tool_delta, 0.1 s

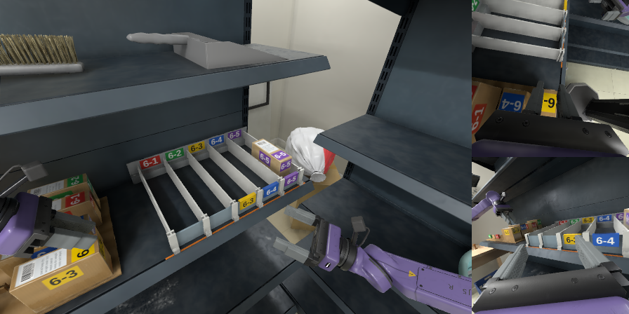R 119 433 334, -90 -15 40, 41 -1 91, 94. L -295 365 262, 53 78 33, 53 0 -85, 28. Base. Head 0 34. Camera 1400, 0 57 82, 100 0 0

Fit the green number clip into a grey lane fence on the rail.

R500500500500500500501 L441498453499500500500 B500500500
